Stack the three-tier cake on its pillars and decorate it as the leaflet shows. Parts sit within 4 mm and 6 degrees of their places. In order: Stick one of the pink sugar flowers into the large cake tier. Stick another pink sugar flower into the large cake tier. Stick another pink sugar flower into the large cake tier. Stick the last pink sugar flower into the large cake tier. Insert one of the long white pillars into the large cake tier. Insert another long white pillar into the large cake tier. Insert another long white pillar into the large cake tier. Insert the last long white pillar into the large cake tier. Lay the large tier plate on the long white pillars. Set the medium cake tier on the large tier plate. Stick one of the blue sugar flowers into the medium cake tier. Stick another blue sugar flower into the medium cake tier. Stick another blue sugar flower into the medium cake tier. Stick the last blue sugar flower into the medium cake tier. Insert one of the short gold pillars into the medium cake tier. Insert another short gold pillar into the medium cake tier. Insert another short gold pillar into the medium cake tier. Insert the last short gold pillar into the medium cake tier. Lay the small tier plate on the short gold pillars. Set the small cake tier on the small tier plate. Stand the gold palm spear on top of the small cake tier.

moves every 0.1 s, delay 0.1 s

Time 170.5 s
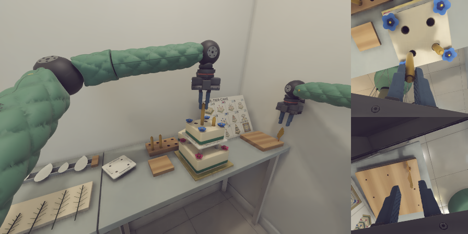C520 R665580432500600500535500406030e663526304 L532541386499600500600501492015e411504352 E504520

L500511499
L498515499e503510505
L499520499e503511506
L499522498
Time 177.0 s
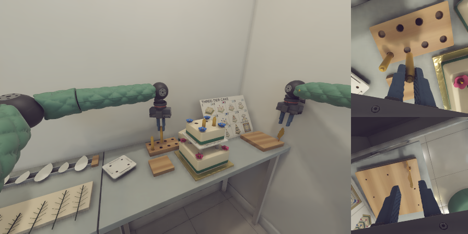C520 R666580432500600500535500406030e664526304 L482575414500600500600500491015e375527346 E504520

L523451496e527479508
L525453496e530481509
L528453495e533480509
L529455494e534481508
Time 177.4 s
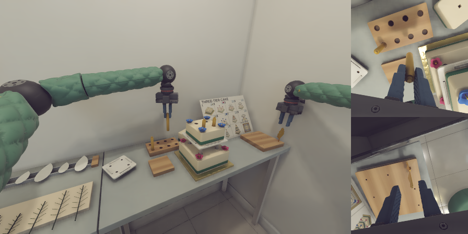C520 R666580432500600500535500406030e664526304 L493556413500600500600500491015e385517348 E504520

L532457494e537481508
L535459494
L539464493
L543469493
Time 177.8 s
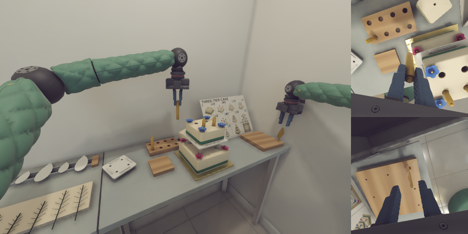C520 R666580432500600500535500406030e664526304 L505541411500600500600500491015e394510349 E504520

L545479492e547490509
L547487492e549492509
L545496492e546498509
L538503493e539504509
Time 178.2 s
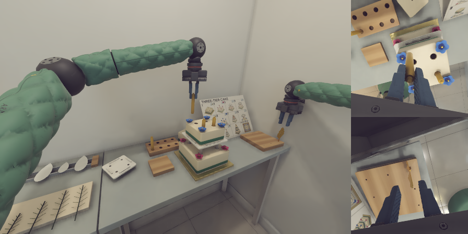C520 R665580432500600500535500406030e664526304 L527534408499600500600501491015e415503352 E504520

L524508495
L511510497
L503507498
hold
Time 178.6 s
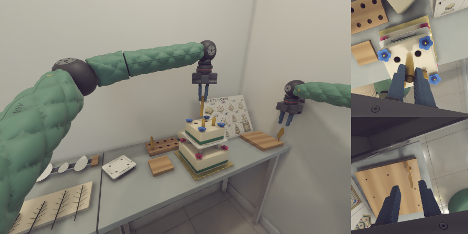C520 R665580432500600500535500406030e664526304 L534537407500600500600500491015e420505354 E504520

hold
hold
L499499499
L500500499
